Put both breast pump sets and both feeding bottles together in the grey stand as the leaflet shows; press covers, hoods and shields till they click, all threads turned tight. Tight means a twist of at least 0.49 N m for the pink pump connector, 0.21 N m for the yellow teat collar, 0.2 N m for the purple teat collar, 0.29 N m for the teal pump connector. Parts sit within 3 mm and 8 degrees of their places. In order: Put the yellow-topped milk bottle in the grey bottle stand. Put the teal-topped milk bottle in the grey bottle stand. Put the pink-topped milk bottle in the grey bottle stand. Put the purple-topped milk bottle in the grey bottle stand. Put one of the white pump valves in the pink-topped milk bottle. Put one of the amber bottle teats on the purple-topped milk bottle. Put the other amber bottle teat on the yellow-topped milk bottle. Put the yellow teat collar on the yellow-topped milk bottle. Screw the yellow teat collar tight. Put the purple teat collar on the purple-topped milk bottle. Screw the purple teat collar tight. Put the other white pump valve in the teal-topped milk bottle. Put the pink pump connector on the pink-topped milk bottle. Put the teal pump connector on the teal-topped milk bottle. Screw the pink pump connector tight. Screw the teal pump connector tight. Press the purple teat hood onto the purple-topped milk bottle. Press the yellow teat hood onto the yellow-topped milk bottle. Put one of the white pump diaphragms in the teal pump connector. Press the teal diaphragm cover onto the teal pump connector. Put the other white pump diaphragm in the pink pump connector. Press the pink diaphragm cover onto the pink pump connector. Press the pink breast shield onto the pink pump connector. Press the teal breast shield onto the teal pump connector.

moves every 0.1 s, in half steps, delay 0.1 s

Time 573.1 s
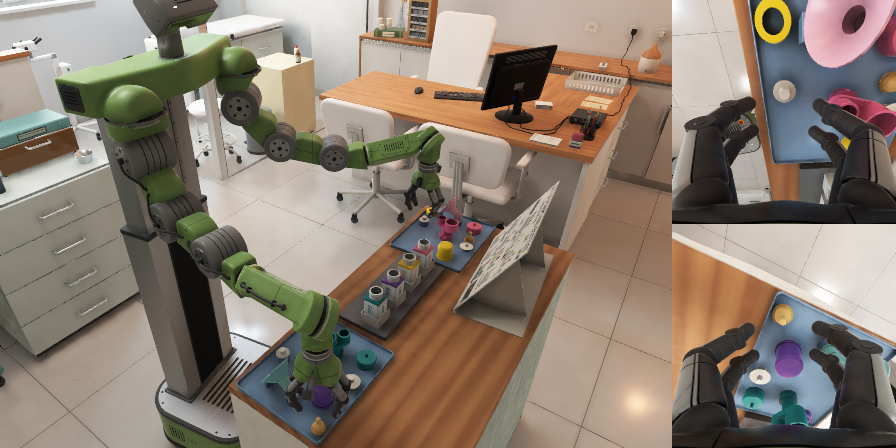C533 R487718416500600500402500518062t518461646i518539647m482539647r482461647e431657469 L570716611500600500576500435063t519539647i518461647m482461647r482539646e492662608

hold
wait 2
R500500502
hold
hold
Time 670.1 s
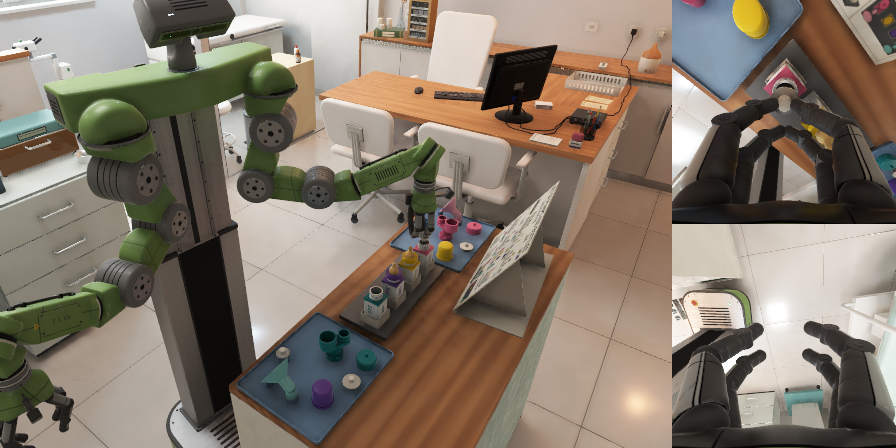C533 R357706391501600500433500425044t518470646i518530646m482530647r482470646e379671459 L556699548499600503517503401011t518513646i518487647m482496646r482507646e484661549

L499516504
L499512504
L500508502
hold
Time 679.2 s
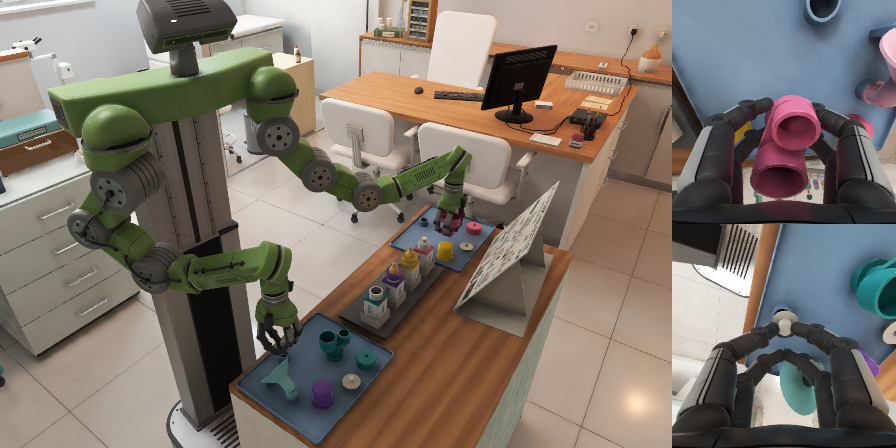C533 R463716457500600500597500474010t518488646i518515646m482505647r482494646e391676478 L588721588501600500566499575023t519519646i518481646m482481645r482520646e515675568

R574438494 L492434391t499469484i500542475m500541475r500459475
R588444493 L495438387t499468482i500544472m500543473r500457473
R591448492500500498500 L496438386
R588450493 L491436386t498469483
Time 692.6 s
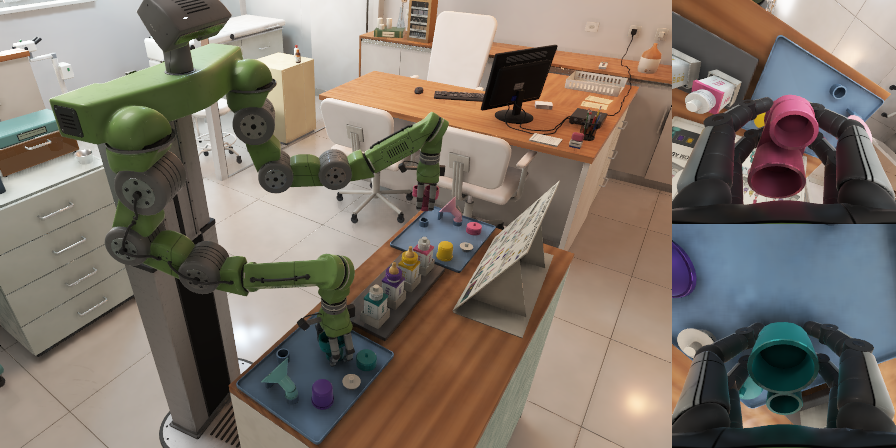C533 R495732464500600499458501591039t518473647i518528647m482527647r482473647e418674476 L565694580500600501512499599022t518519646i518480646m482481646r482519645e493660575

Rt500506500i500494500m500494500r500506500 L499502397498466500500i504544472m504544472r504458473e500496457
Rt500506500i500494500m500494500r500506500 L498502403500470500500i504544472m504544472r504458473e500490459
Rt500501500i500494500m500499500r500506500 L498500419500476500500i504544472m504544472r504458473e502490466
Rt500509497i500487496m500486495r500513496e502502500 L497500437498482500500i504544472m504544472r504458473e502492474
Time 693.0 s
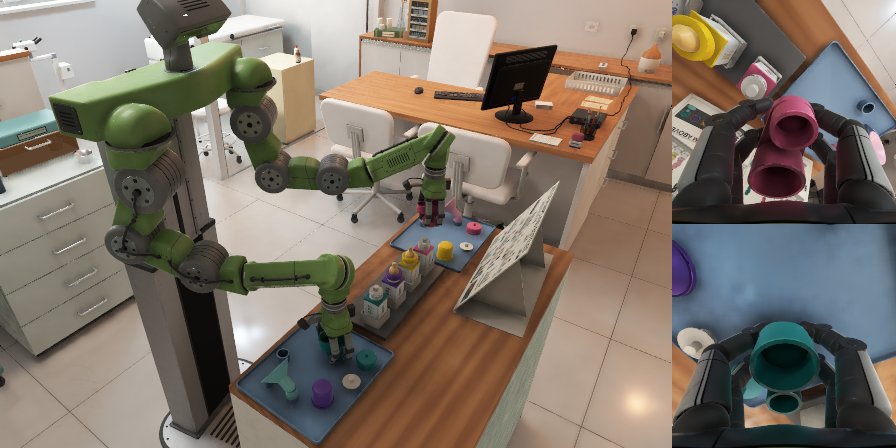C533 R495732465500600499458501591029t518478647i518523647m482522648r482478647e418673476 L565695558500600501489499599022t518518646i518481646m482481646r482519645e493659565

Rt500522490i500469485m500468484r500530485e504522499 L498498458498490500500i504544472m504544472r504458473e500492484
Rt500533482i500456473m500454472r500544472 L498498475498494500500t498473486i505540476m505540476r505462477
Rt500534481i500455471m500454470r500545470 L497498489t498478491i505533484m505533484r505469484
Rm500456472r500544472 Li505533484m505533484r505469484
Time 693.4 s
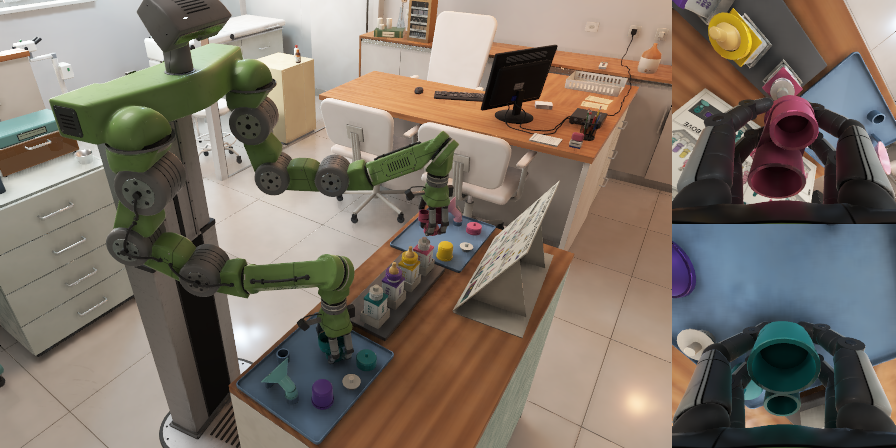C533 R495732464500600499458501591023t520481646i518520646m482519646r482481646e418676476 L566696550500600500481500598022t518519646i518481646m482481646r482519645e493658561

Lt498478490i505533483m505533483r505469484
R496494499t498531483i500456473 Li505533483m505533483r505469484
R498478500 Li505533484m505533484r505469484
R500460502500492500500 Li505533484m505533484r505469484
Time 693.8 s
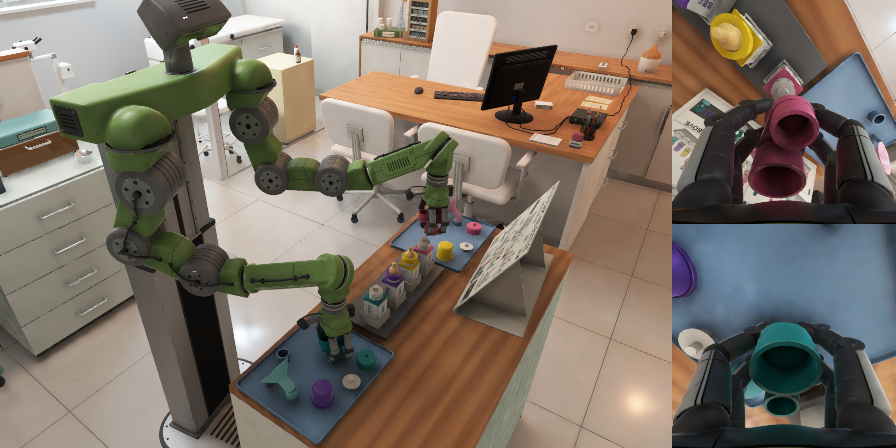C533 R495731464500600500458500591022t520482645i518520646m482519646r482481646e418676476 L565695550500600500481500598023t518519646i518481646m482481646r482519645e493658561

R505436512500470500500 Li505533484m505533484r505469484
R512424519500444500500 Li505533483m505533483r505469484
R519432530500420500500e530462503 Li505533483m505533483r505469484
R526448537500406502500e535476507 Li505533484m505533484r505469484
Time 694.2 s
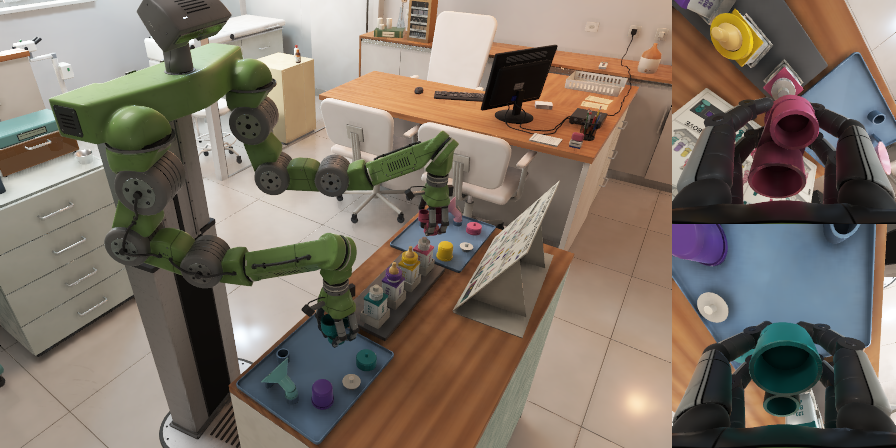C533 R497718467501600500434501575022t520482645i518520646m482519646r482481646e420670477 L565695550500600500481500598023t518519646i518481646m482481646r482519645e493658561

R527458540500398502500e535480507 Li505533484m505533484r505469484
R525464539502396500500e533482508 Li505533484m505533484r505469484
R524466537502396500500e531482508 Li505533483m505533483r505469484
R522466534500398500500e529478509 Li505533483m505533483r505469484e502502499
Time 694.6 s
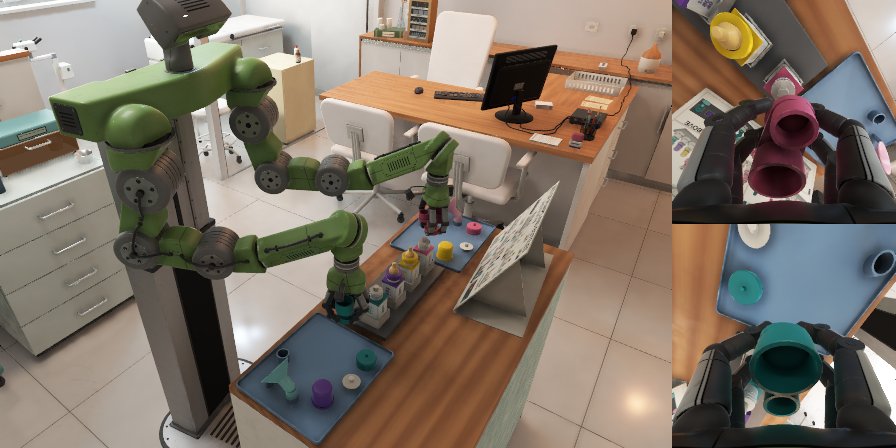C533 R503709476500600500400500510022t520482645i518520646m482519646r482481646e427665478 L566696550500600500481500598023t518519646i518481646m482481646r482519645e493657561

R522464534500398498500e531478510 Li505533484m505533484r505469484
R524464537500396498500 Li505533484m505533484r505469484
R526464537500396500500e534476513 Li505533484m505533484r505469484
R527462540500398500500i501456472m501456472r501544471 Li505533484m505533484r505469484
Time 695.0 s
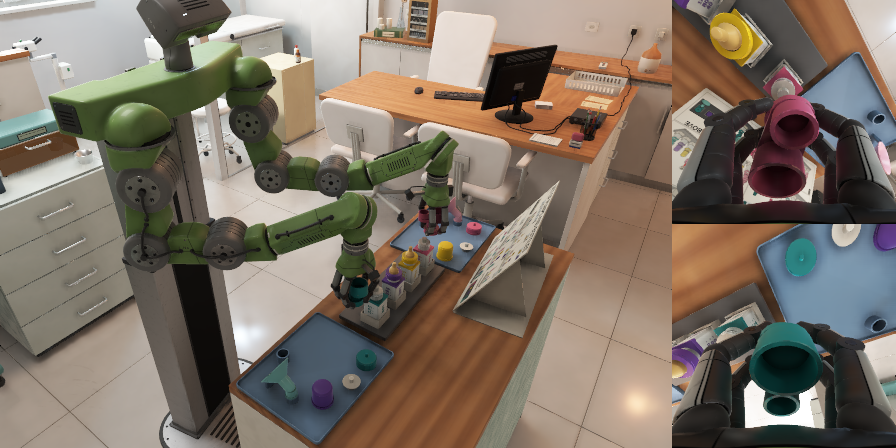C533 R508702484500600500421500438022t520482645i518520646m482519646r482481646e433660480 L566695550500600500481500598023t518519646i518481646m482481646r482519645e493658561

R530462545502400500500i501456472m501456472r501544471 Li505533484m505533484r505469484
R530466545502412499500i501456472m501456472r501544471 Li505533484m505533484r505469484
R522482534500440498500i501456472m501456472r501544471 Li505533484m505533484r505469484
R513498524500470498500i501456472m501456472r501544471 Li505533484m505533484r505469484
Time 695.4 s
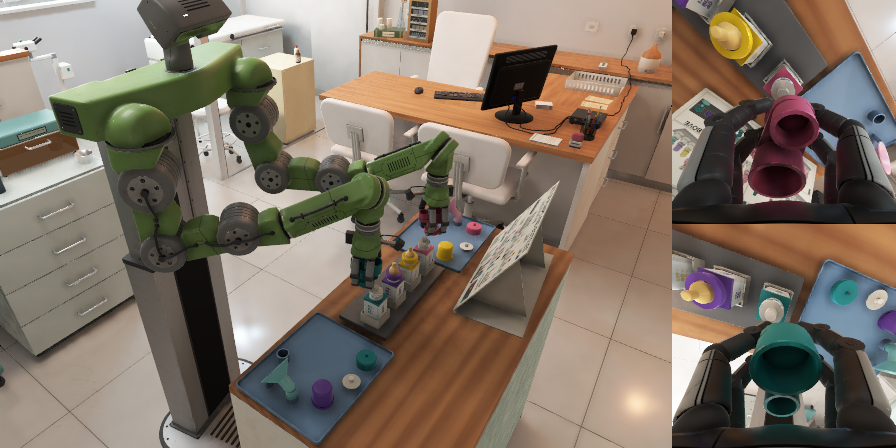C533 R515695493500600501477500403022t520482645i518520646m482519646r482481646e440652484 L566696550500600500481500598023t518519646i518481646m482481646r482519645e493658561

R504502509502488499500i501456472m501456472r501544471 Li505533484m505533484r505469484
R500498502i502456472m502456472r502544471 Li505533484m505533484r505469484
Ri502456472m502456472r502544471 Li505533484m505533484r505469484
Ri502456472m502456472r502544471 Li505533484m505533484r505469484
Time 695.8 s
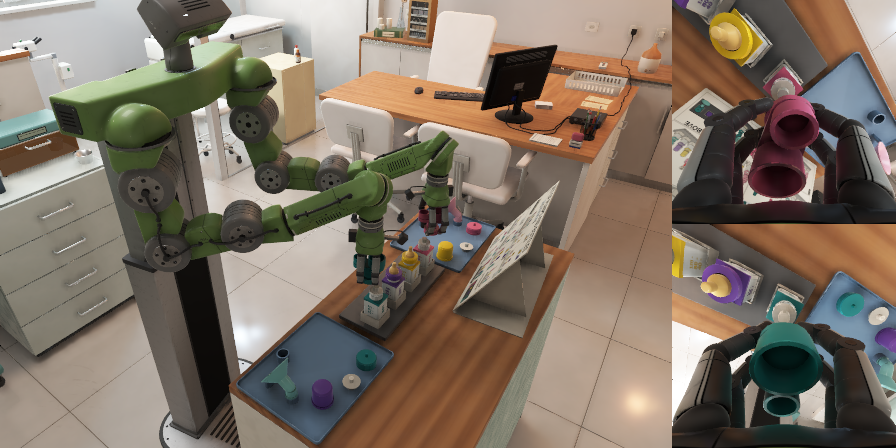C533 R517695495500600501486501401022t520482645i518520646m482519646r482481646e442651485 L566695550500600500481500598023t518519646i518481646m482481646r482519645e493658561

R498500500i502456472m502456472r502544471 L496498499i505533484m505533484r505469484
R505502497498498500500i502456472m502456472r502544471 L490500498500502500500i505533484m505533484r505469484
R511506497498494500500t497531483i502456472m502456472r502544471 L484504496i505533484m505533484r505469484
R516512496500490500500i502456472m502456472r502544471 L481512495500504500500i505533484m505533484r505469484
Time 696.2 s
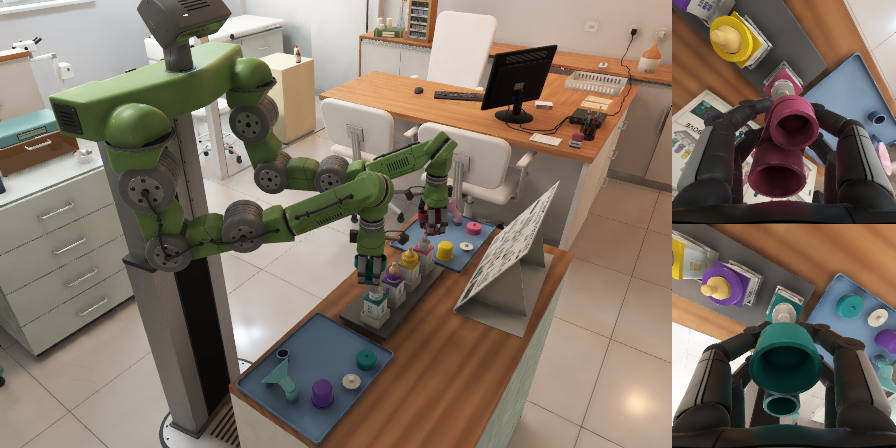C533 R518696495500600500487500401022t520482645i518520646m482519646r482481646e442651485 L565696550500600500482500598023t518519646i518481646m482481646r482519645e492658561

R516518494500490500500i502456472m502456472r502544471 L479520495i505533484m505533484r505469484
R514522495500492498500i502456472m502456472r502544471 L483520494500502500500i505533484m505533484r505469484
R507522498500496498500i502456472m502456472r502544471 L487520495i505533484m505533484r505469484
R503520497i502456472m502456472r502544471 L492520498i505533484m505533484r505469484
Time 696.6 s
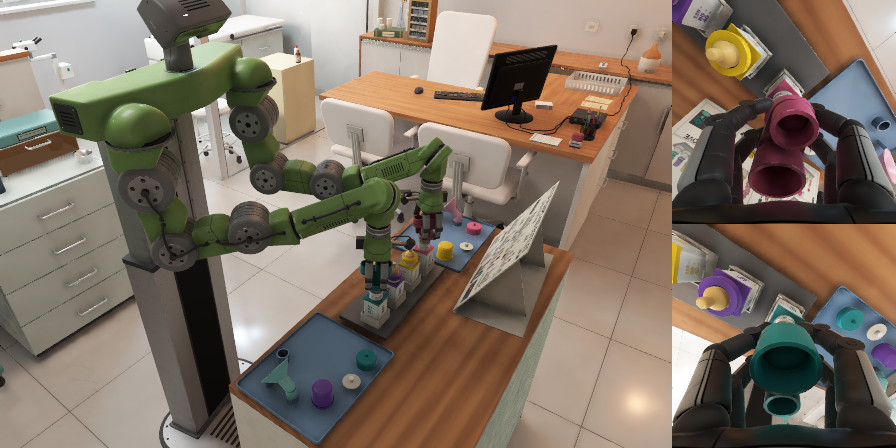C533 R522700494500600501494501400022t519482645i518520646m482519646r482481646e446652485 L562700549500600500484500599023t518519646i518481646m482481646r482519645e489662561

R499516498i502456472m502456472r502544471 L494518499i505533484m505533484r505469484
R496514499i502456472m502456472r502544471 L496512499i505533484m505533484r505469484
R496510499i502456472m502456472r502544471 L496508499i505533484m505533484r505469484
R498508500i502456472m502456472r502544471 L498504500i505533484m505533484r505469484
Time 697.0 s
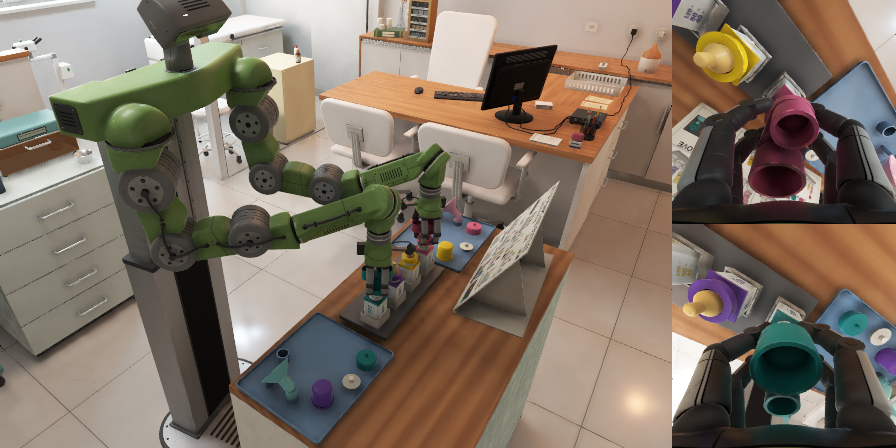C533 R522704494500600501494501400022t519482645i518520646m482519646r482481646e446654485 L561704549500600500484500599023t518519646i518481646m482481646r482519645e488665561

R496508499i502456472m502456473r502544472 L498504500i505533484m505533484r505469484
Ri502456472m502456473r502544472 Li505533484m505533484r505469484
Ri502456472m502456473r502544472 Li505533484m505533484r505469484
Ri502456472m502456473r502544472 Li505533484m505533484r505469484e491474502
